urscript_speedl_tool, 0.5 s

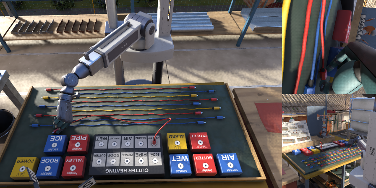R -395 813 473, -65 61 -46, 60 3 -80, 7, tips 15 29 122, 15 66 123, 6 36 87, -8 32 78, -18 32 70. Base. Camera 849, 0 77 64, 100 0 0

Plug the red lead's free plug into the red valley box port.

speedl(in_tool([0.014, 0.000, 0.009, 0.00, 0.00, 0.00]), a=5)
rq_move(235)
set_thumb([0.000, 0.000, 0.000])
set_index([0.000, 0.000, 0.000])
set_middle([0.000, 0.000, 0.000])
set_ring([0.000, 0.000, 0.000])
set_little([0.000, 0.000, 0.000])
set_base([0.000, 0.000, 0.000])
